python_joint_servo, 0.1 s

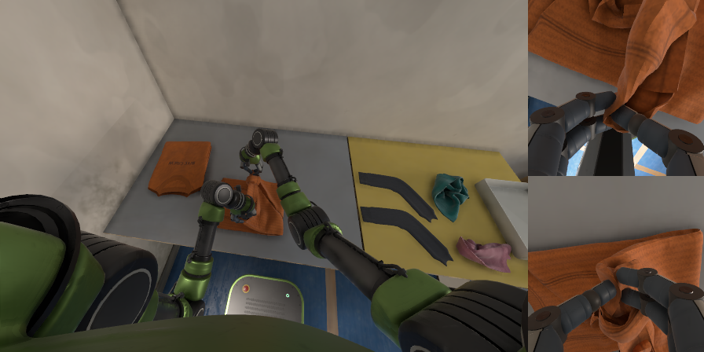R joints -30 36 67 31 -82 124, 597 138 132, 0 -6 -100, -4 -100 6, 0, tips 0 -7 141, 12 9 144, -12 11 145. L joints -7 -13 132 34 -100 126, 369 135 132, -2 4 -100, 29 -95 -5, 0, tips 0 4 140, 12 -8 144, -12 -6 144. Torso joints 660. Base. Head 8 56. Camera 104 17 853, 55 7 -83, 14 -99 0
right.servo_j([-0.524, 0.626, 1.172, 0.536, -1.434, 2.165])
right.gripper.move(0.000)
right.move_thumb(0.000, -0.007, 0.141)
right.move_index(0.012, 0.009, 0.144)
right.move_middle(-0.012, 0.011, 0.145)
left.servo_j([-0.120, -0.226, 2.300, 0.595, -1.741, 2.194])
left.gripper.move(0.000)
left.move_thumb(0.000, 0.004, 0.140)
left.move_index(0.012, -0.008, 0.144)
left.move_middle(-0.012, -0.006, 0.144)
torso.move(0.660)
base.move(0.000, 0.000, 0.000)
head.move(0.141, 0.978)

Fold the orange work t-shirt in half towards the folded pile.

right.servo_j([-0.521, 0.622, 1.178, 0.540, -1.437, 2.164])
right.move_thumb(0.000, 0.013, 0.129)
right.move_index(0.012, -0.008, 0.135)
right.move_middle(-0.012, -0.009, 0.135)
left.servo_j([-0.128, -0.225, 2.300, 0.589, -1.739, 2.199])
left.move_thumb(0.000, -0.015, 0.129)
left.move_index(0.012, 0.011, 0.134)
left.move_middle(-0.012, 0.010, 0.135)
base.move(0.000, 0.025, 0.000)
